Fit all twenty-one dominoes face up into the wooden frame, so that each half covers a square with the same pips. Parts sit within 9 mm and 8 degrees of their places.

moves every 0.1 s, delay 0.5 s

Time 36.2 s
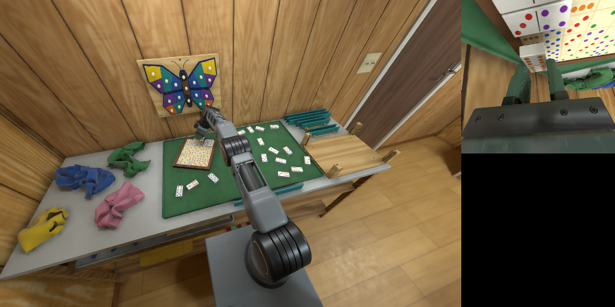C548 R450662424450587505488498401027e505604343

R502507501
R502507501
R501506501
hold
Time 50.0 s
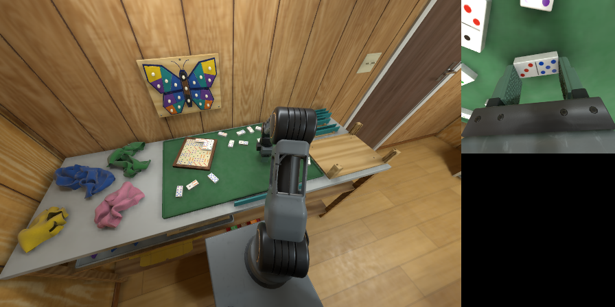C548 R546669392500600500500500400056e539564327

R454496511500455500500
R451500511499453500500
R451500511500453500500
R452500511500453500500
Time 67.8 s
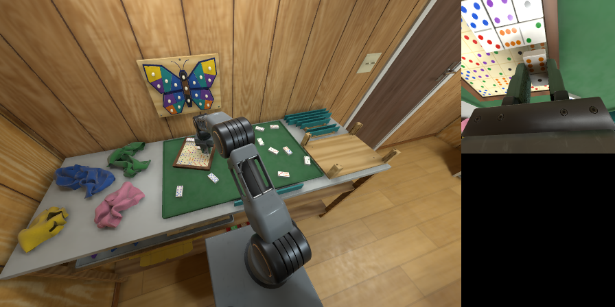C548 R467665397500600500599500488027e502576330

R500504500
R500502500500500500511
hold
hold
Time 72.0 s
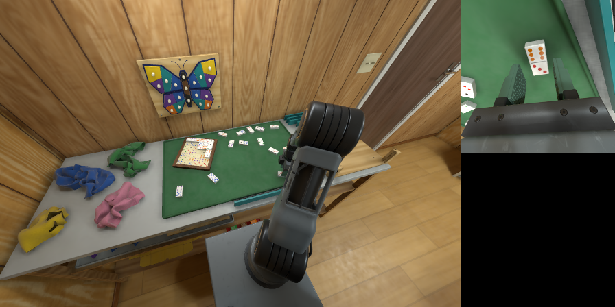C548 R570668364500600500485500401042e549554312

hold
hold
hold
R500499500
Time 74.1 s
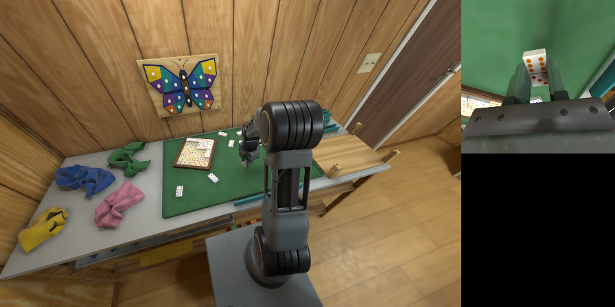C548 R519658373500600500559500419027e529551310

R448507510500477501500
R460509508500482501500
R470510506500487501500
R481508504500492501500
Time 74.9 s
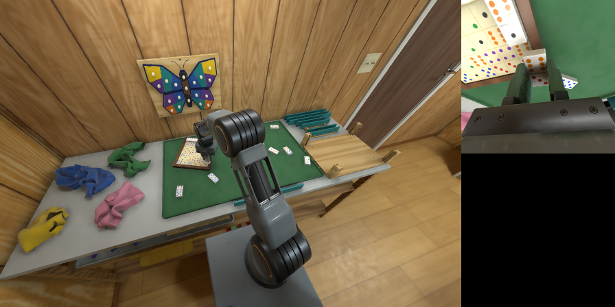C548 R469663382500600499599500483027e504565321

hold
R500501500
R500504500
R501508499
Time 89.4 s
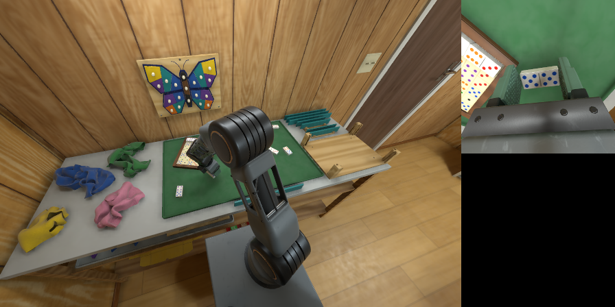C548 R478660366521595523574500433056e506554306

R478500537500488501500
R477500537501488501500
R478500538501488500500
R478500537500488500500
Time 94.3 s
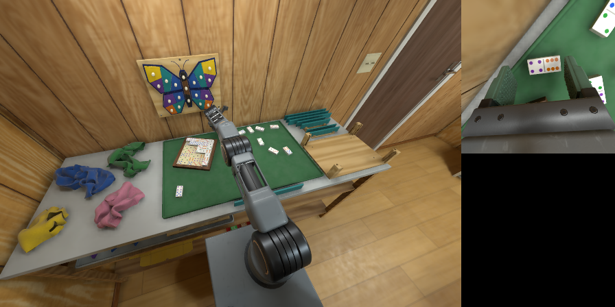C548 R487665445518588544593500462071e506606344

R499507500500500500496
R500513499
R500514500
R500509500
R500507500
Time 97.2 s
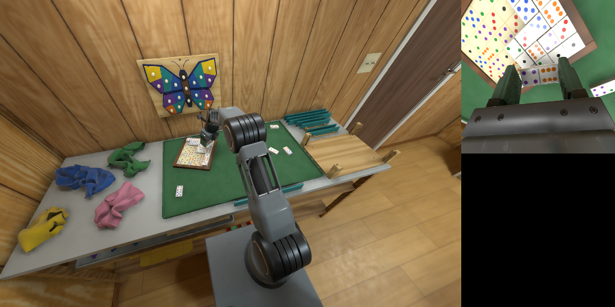C548 R465657404464593510547509588056e510570329

R496505494502495502500
R498503497
hold
hold
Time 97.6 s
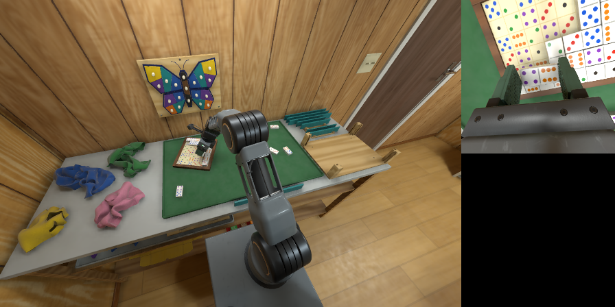C548 R458660393453588506517502598056e509567325

hold
R501505500499499500500
R501509500
R502510502
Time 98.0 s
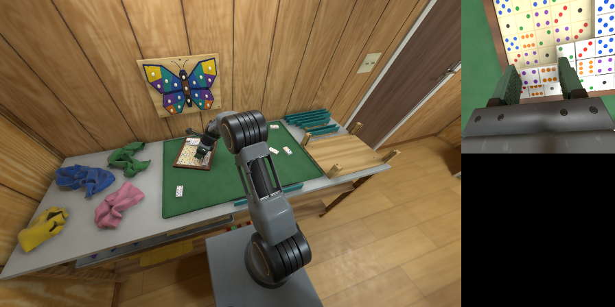C548 R457662391451587506513501599056e509567325

R502506502
R502504501
R501503501
hold
R500501500500500500511
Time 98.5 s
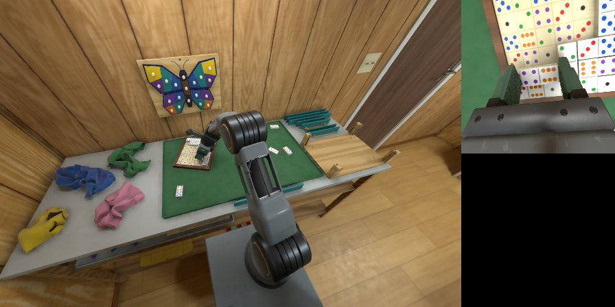C548 R458664391451587504512502599056e509569327

R500500500
hold
hold
R500499500
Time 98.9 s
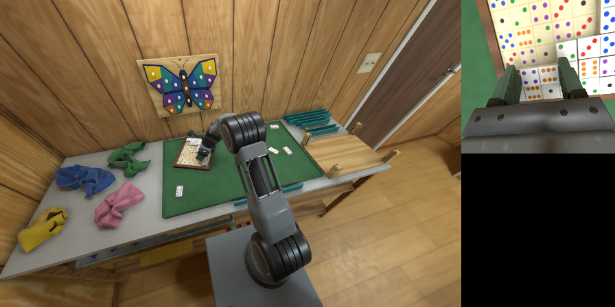C548 R458666391451587504512502599056e509570328

R500495500
R502489500500500500475
R509484501500501499500
R518482503500503498500
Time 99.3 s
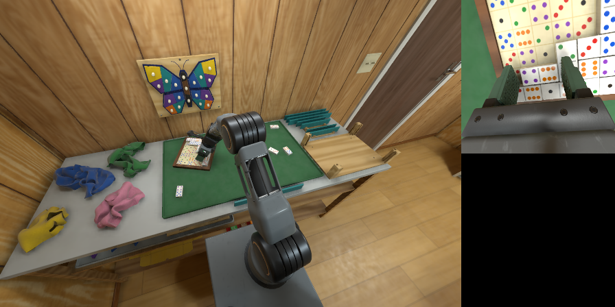C548 R458666391451587504512502599067e509570328

R530489505500505497500
R542497507499507497500
R553500509499509496500
R561501510499510495500
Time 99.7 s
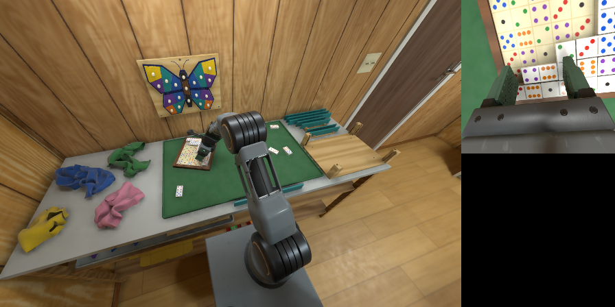C548 R459663391452587504512502599066e510567326

R564501510499510494500
R564501511498510495500
R564501511498510495500
R564501511498510494500
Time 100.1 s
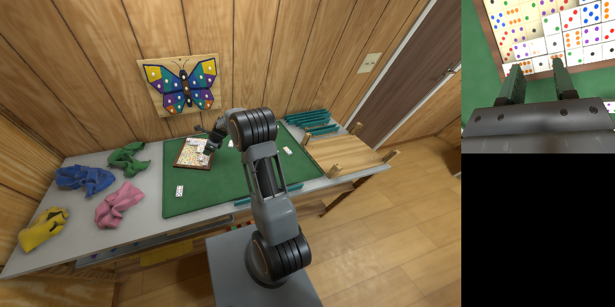C548 R471659394455589507519501598042e515564325

R563501511498510494500
R564502511498510495500
R565503511497510495500
R563503511497510495500
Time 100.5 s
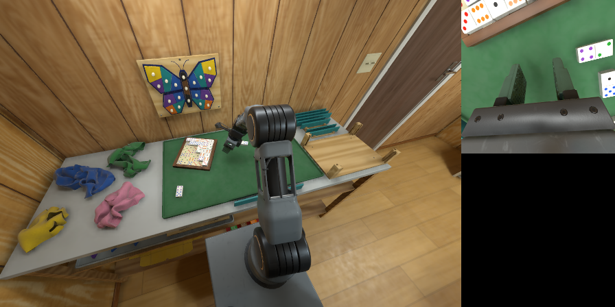C548 R502659399464593512536502593042e528562325

R557505510498510495500
R551507509498509496500
R540509507498506497500
R530511505499504498500
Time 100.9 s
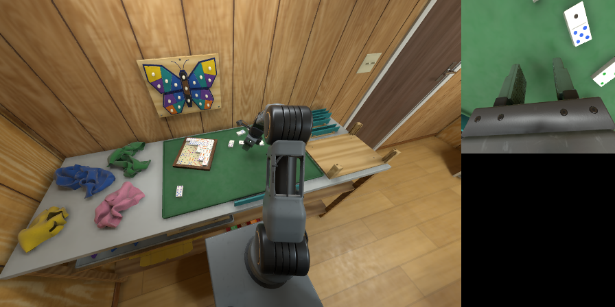C548 R530660404473595514549501587042e539564327

R518509503499503498500
R510506502
R504502501500501499500
hold
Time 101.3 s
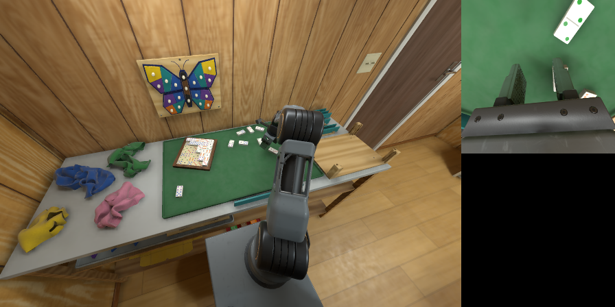C548 R552662407480597513560501580042e546568330

hold
hold
R500507500500500500496
R500514500
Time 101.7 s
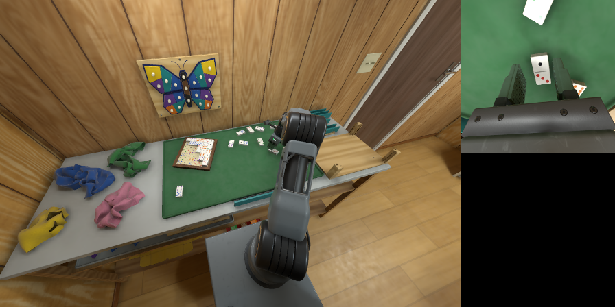C548 R562666409483598512564501577042e550573332

R500515500
R500510500
R500506500
R500504500500500500482
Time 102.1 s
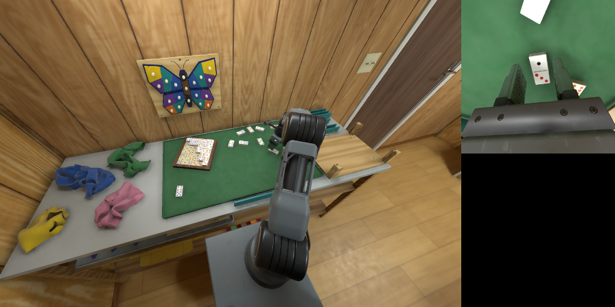C548 R562666409483598513564501577042e550573332

hold
hold
hold
R500499500
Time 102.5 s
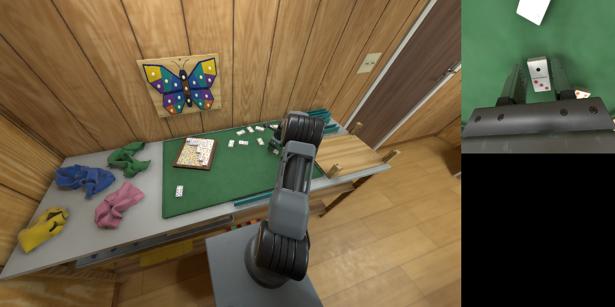C548 R562672409483598513564501577038e550575334

R500492500
R499483500500500500490
R492478500500499500500
R482476501500498500500
R468477501500496500500
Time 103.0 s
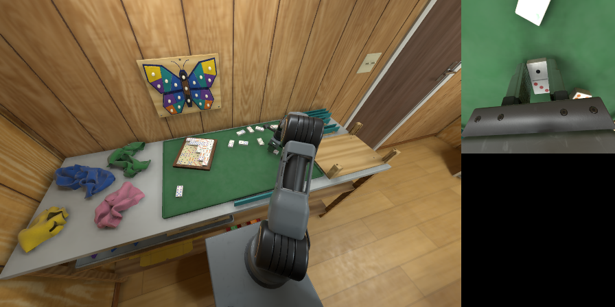C548 R562672409483598513564501577027e551576334

R456479501500494500500
R445487501500492500500
R437496501500491501500
R434500501500491501500
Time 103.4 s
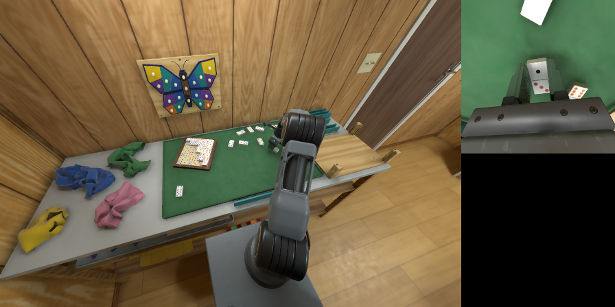C548 R559665409483598512563501577027e548571331

R433500501500491500500
R434500501500491500500
R434500501500491501500
R434500502500491501500
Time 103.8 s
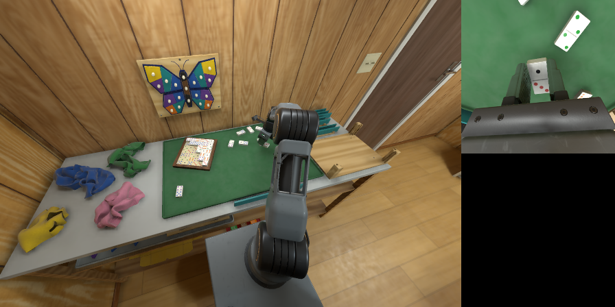C548 R542658409483598511557501582027e540567330

R434500502500491500500
R434500501500491500500
R434500501500491501500
R435501502500491501500
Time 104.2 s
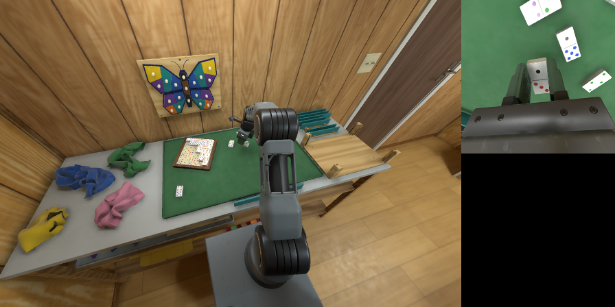C548 R509658410481598508543501590027e525569331

R436502502500491501500
R441504501501492500500
R448507501501493500500
R459509501500495501500
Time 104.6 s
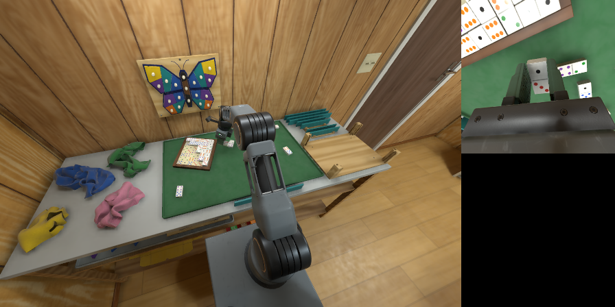C548 R480658410480598505530501595027e511576333

R469509501500496501500
R481507501500497501500
R490505501
R496503500
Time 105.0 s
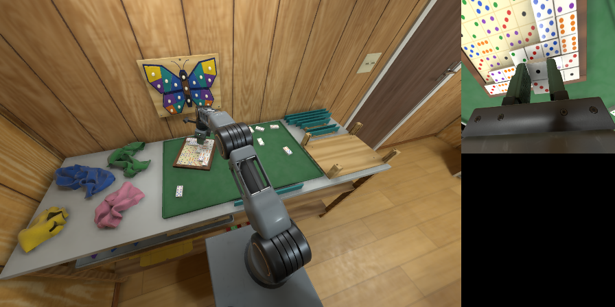C548 R453659410480598503518501598027e499590336

hold
R500500500
hold
hold
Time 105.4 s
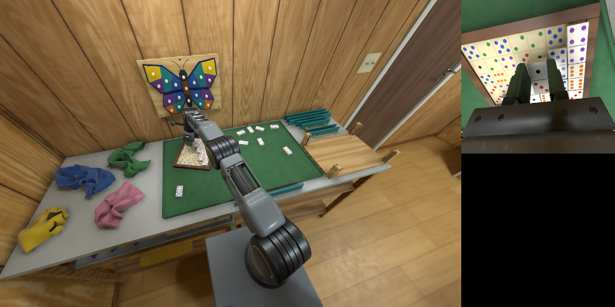C548 R441663410479598501512501599027e494600337

R500504500500499499500
R500509501
R501510502
R503507502
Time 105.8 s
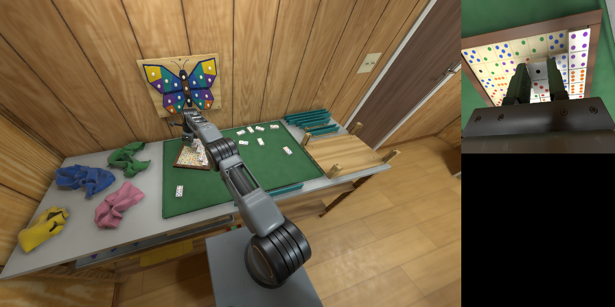C548 R440663411479598501512501599027e494602337

R502503501
R501502501
hold
R501501500500500500511
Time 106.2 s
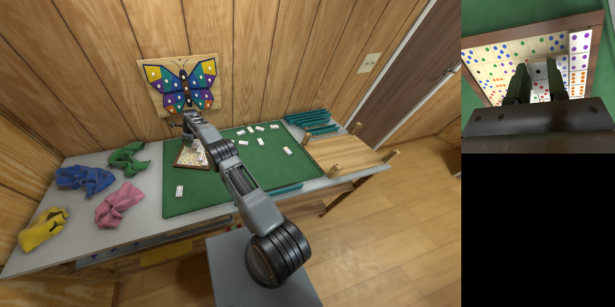C548 R440666411479598501511501599027e493605338

hold
R500500500
hold
hold
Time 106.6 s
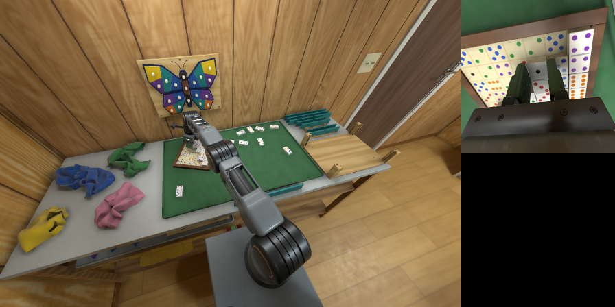C548 R441668411479598501511501599027e494606338

hold
R500499500
R500495500
R501489501501500500533
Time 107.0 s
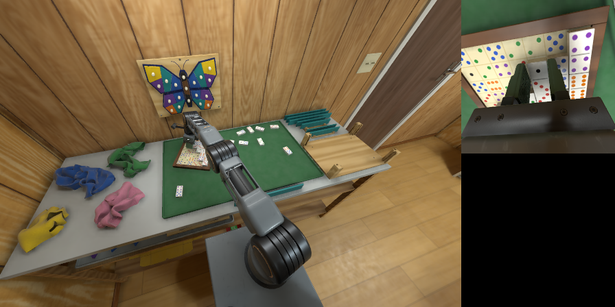C548 R441668411479598501511501599037e494606338

R508483503502498499500
R517481507504496498500
R529486513508493497500
R540493518511490495500
R551496522512487493500
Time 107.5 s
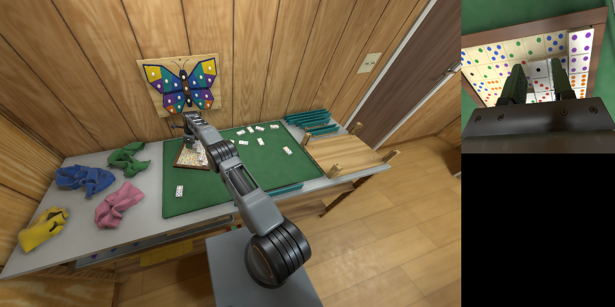C548 R441667411479598501511501599038e494604338

R557496526513485491500
R560497527514485489500
R560497527514484488500
R561496527512483487500
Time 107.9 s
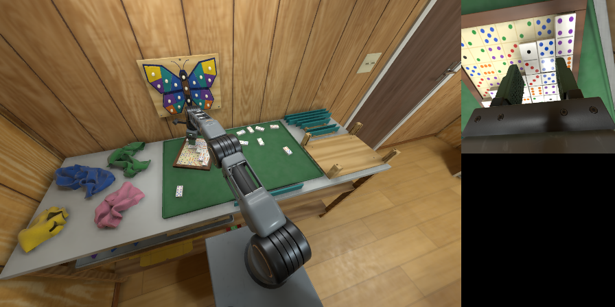C548 R450660416483598509503492600057e499593337

R561496527511484485500
R560497527511484484500
R560497527510484483500
R560498527508484482500
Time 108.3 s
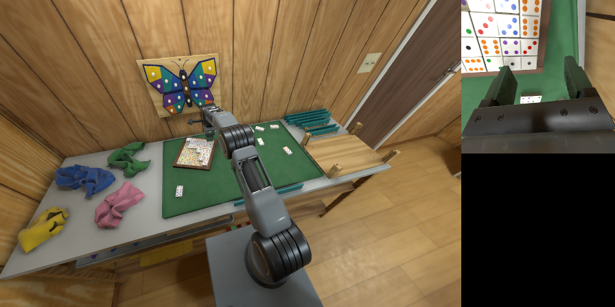C548 R475659427492596526478473594071e509585338

R560500527507484482500
R560502528506483481500
R560504527505484480500
R555507525504486481500
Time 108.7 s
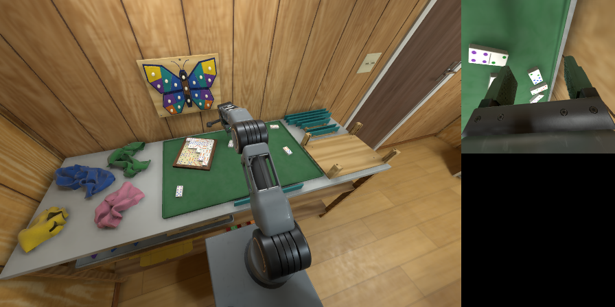C548 R502657439504591541449466579071e519584340

R548510522503487483500
R537512517502490487500
R528512513501493490500
R517509509501496493500
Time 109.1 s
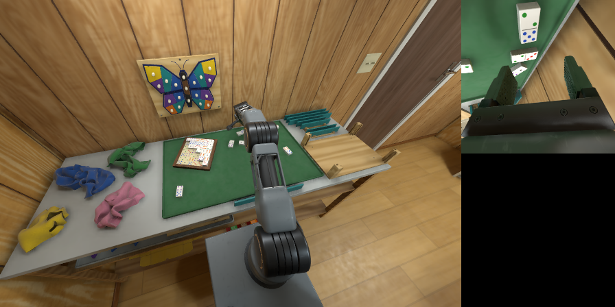C548 R529657451517583553423478560071e528591344

R510507505501498496500
hold
hold
R499500500500500500500
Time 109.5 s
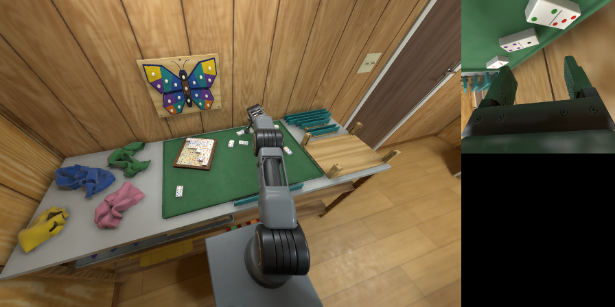C548 R548662459525577559410495544071e534602348

hold
R500502500500500500496
R501507500
R501513500
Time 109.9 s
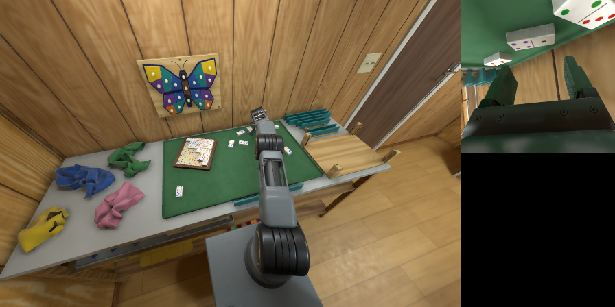C548 R552664461527575561409499541071e535605349

R500513500
R500511500
R500506500
R500504500500500500482
hold
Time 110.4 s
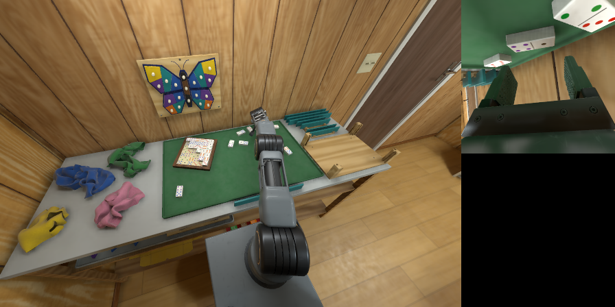C548 R552666461527575561409500541071e535606349

hold
hold
R500499500
R500492500
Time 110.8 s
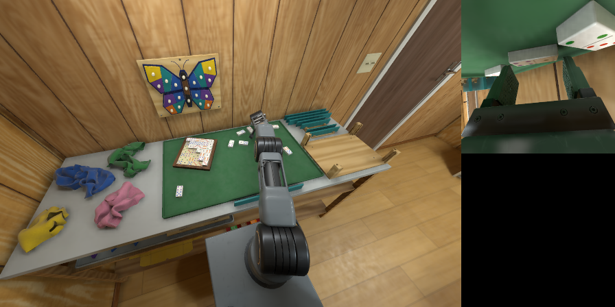C548 R552670461527575561409500541067e535609349

R499484499500500500490
R495478494500502500500
R489475488500505500500
R481476479499509500500
R475480471499512500500
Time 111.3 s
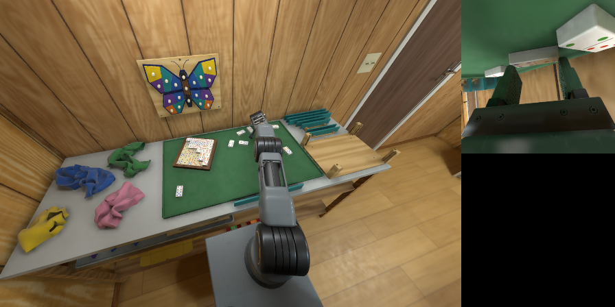C548 R552670461527575561409500541056e535609349

R468488464500515500500
R463496459500517500500
R461500456499518500500
R461501456499519500500
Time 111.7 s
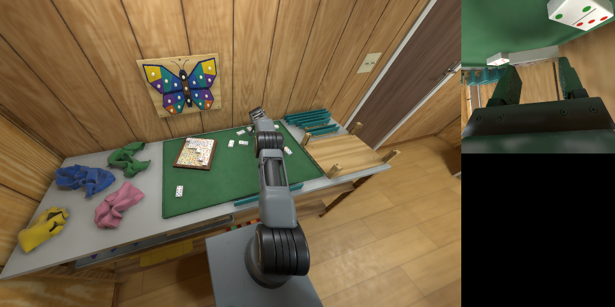C548 R548661457530575559411500546056e532595346

R462501456500519500500
R461501456500519500500
R461502457499518500500
R462504457499518500500
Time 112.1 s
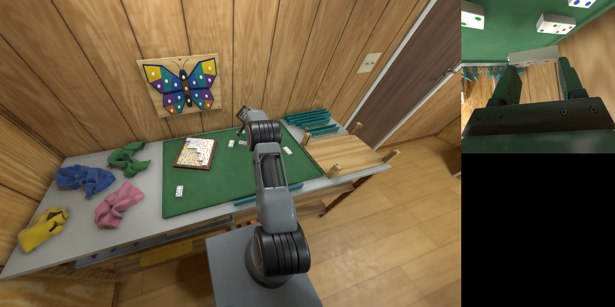C548 R534656441543575551424500565056e522580339

R465508460499517500500
R469511465499515500500
R475513472499512500500
R481514479500509500500
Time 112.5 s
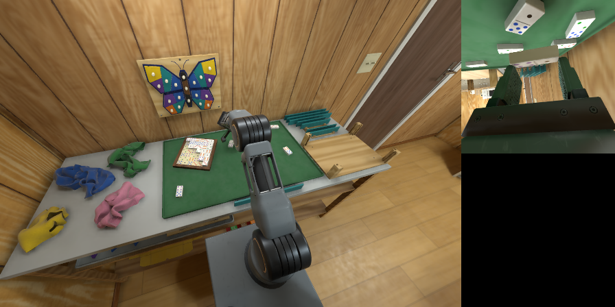C548 R517656422555575537445500583056e511575333

R488512487500506501500
R494509493499503501500
R498505497
hold
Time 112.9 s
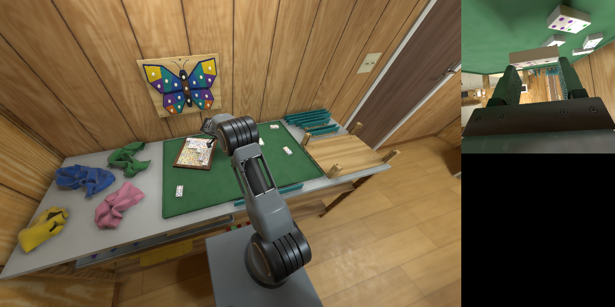C548 R503659405563574523465501594056e503576330

hold
R500506500
R500512500
R500513501
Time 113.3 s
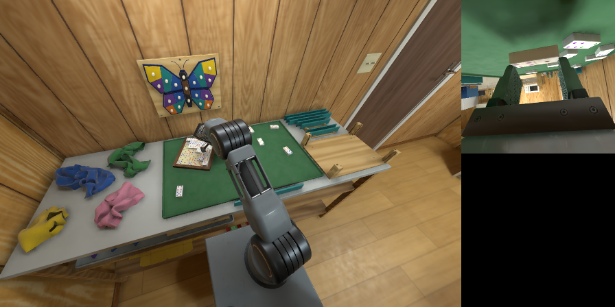C548 R498664400564575517473501596056e500578330

R500510500
R500507500
R500504500
hold
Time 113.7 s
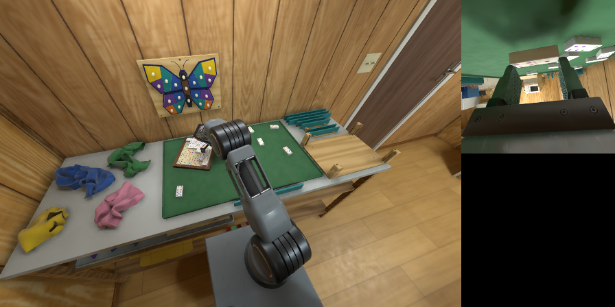C548 R498666400564575517473501596056e500579331

R500500500500500500511
R500500500
hold
hold
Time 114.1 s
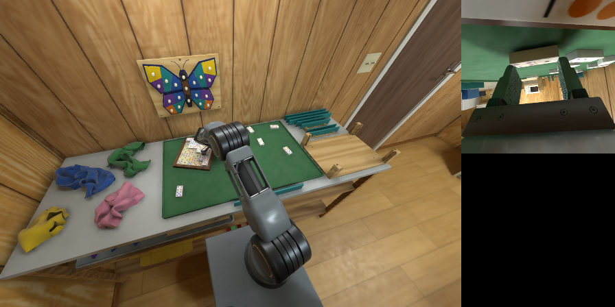C548 R498670400564575518472501596056e499581332

R500499500
R500495500
R500490499500500502504
R498486499496500514500
